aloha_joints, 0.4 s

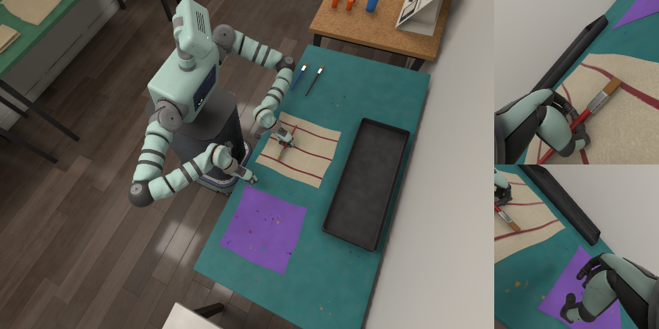R joints 57 91 -41 138 82 -84 94, 461 -267 92, 0 0 -100, 100 0 0, 17, tips 14 19 91, 14 60 92, 5 37 63. L joints 79 30 -71 107 61 -112 127, 529 -12 2, 14 0 -99, -99 0 -14, 2, tips 15 -27 90, 16 -47 92, 5 -37 53. Torso joints 156. Base. Camera 732 -574 1117, -27 33 -91, 89 45 -10
[1.380, 0.524, -1.244, 1.872, 1.068, -1.962, 2.210, 0.03, 0.015, -0.027, 0.090, 0.016, -0.047, 0.092, 0.005, -0.037, 0.053, 0.999, 1.597, -0.721, 2.414, 1.430, -1.461, 1.648, 0.21, 0.014, 0.019, 0.091, 0.014, 0.060, 0.092, 0.005, 0.037, 0.063, 0.156, 0.000, 0.000, 0.000]

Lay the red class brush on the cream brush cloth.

[1.381, 0.524, -1.244, 1.872, 1.069, -1.962, 2.210, 0.08, 0.015, -0.024, 0.090, 0.015, -0.050, 0.092, 0.005, -0.037, 0.053, 0.999, 1.597, -0.721, 2.414, 1.430, -1.462, 1.649, 0.21, 0.014, 0.019, 0.091, 0.014, 0.060, 0.092, 0.006, 0.037, 0.062, 0.156, 0.000, 0.000, 0.000]
